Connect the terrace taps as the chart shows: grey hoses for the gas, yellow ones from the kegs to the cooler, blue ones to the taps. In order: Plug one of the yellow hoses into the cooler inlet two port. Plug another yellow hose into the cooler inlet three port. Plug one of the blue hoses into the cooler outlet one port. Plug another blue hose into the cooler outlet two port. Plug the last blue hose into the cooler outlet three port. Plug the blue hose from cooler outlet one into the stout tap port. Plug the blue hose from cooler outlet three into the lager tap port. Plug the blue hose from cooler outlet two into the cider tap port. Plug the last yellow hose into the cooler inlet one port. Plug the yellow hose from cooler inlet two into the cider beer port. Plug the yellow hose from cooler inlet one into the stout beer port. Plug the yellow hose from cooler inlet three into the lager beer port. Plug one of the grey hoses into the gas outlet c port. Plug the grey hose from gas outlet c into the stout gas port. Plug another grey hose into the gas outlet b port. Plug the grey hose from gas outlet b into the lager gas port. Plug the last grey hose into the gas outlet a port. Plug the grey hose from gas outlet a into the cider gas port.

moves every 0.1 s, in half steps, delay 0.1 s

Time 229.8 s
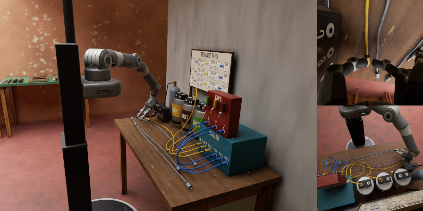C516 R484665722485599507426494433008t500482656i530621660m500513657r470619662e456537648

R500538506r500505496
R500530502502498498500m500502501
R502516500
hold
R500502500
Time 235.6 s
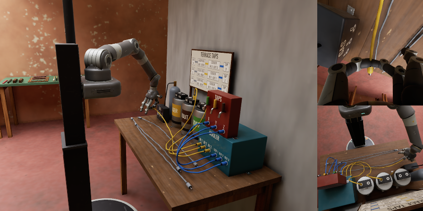C516 R489642721495599513431506428000t500490657i530594676m500508658r470594676e452513648

R557436459519494458500e444404487
R565438455519494456500e454418483
R557448461515496462500e466440484
R544462469508498468500t500519487m500474482e474464490
R536468477506498472500e476474492
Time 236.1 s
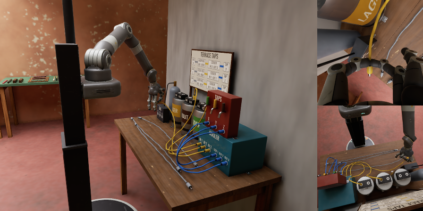C516 R505625710531590530444542429000t500488659i530594676m500509659r470594676e440486643

R536466478506496474500
R536464477502498472500t500517487m500475483
R538462479498498472500t500514490i500497502m500480488r500497501
R534464480496498472500t500511492i500495502m500485491r500495502
R538464481496500474500t500510493i500497501m500486493r500497501
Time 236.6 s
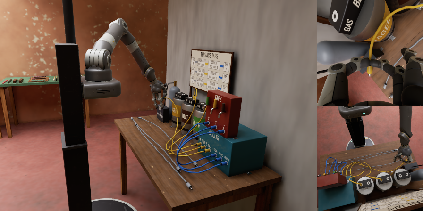C516 R516614704551579533459556428000t500488659i530592677m500509659r470592677e431482643

R536464481492500474500t500512492i500501500m500484491r500501500
R534464482488500476500t500510493m500487493
R530464486486500476500t500512492i500502499m500484491r500502499
R532466488486502476500t500514491i500501499m500482489r500501499
R530468490484502478500t500515489m500479487
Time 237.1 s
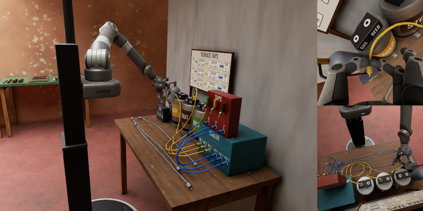C516 R525605699566570526471557423000t500488660i530593677m500509659r470593677e417488646

R528468492482504478500t500517487m500477484r500502500
R526468492480504480500t500519486i500501500m500474482
R524470494480504480500t500519485m500473481
R524470494480504480500
R524472494480504482500
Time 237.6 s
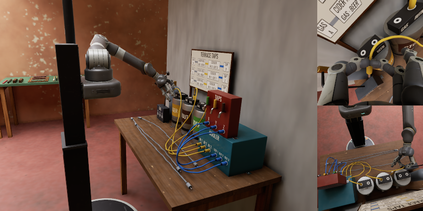C516 R533596697579560513478547415000t500488660i530595676m500509659r470595677e399507651

R524472494480504482500
R526470492478504480500t500518487i500499500m500475483
R536460491470506474500t500519486m500474482
R544450489462506469500m500473481e508598500
R548446489458508467500i500501500e522590498
